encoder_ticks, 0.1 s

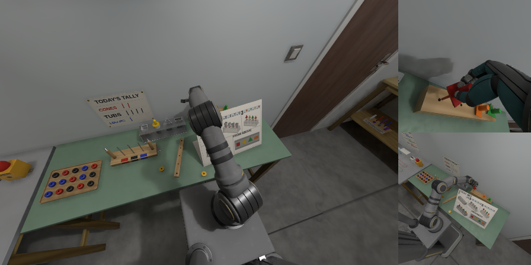R joints -19 47 -27 77 9 25 19, 654 -15 161, 0 -1 -100, 94 -34 0, 7, tips 13 30 103, 18 49 104, 3 52 105. Torso joints 594. Base. Camera 12 140 758, 58 -16 -80, -26 -97 0
1837,2585,1745,2920,2151,2334,2259,7,13,30,103,18,49,104,3,52,105,594,0,0,2048

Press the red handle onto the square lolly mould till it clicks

1837,2582,1747,2922,2150,2335,2256,0,13,41,99,17,43,102,3,46,102,594,0,0,2048
